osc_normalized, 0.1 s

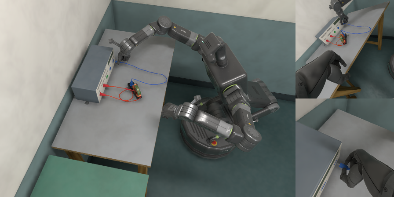R 707 -293 855, 45 14 -88, -40 -85 -34, 1, tips 18 35 106, 18 57 108, 7 44 63, -10 42 56, -22 42 51. L 520 237 941, -9 -6 -99, -54 84 0, 12, tips 15 -28 124, 15 -66 126, 6 -44 74, -10 -40 66, -21 -39 60. Base. Camera 826 852 2056, -16 -55 -82, -96 27 1

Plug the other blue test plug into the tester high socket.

[0.016, -0.008, 0.000, 0.000, 0.000, 0.000, 1.00, 0.000, 0.000, 0.000, 0.000, 0.000, 0.000, 0.000, 0.000, 0.000, 0.000, 0.000, 0.000, 0.000, 0.000, 0.000, 0.000, 0.000, 0.000, 0.000, 0.000, 0.000, 0.75, 0.000, 0.000, 0.000, 0.000, 0.000, 0.000, 0.000, 0.000, 0.000, 0.000, 0.000, 0.000, 0.000, 0.000, 0.000, 0.000, 0.000, 0.000]
